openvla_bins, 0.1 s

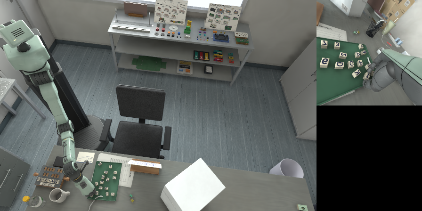R -467 587 1349, -5 54 84, 66 65 -38, 14, tips 19 33 149, 20 80 150, 8 52 89, -13 48 79. Base. Camera 1500, 5 -55 -84

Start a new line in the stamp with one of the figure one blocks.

128 128 128 128 128 128 14 128 130 128 128 126 128 128 128 128 128 128 128 128 128 128
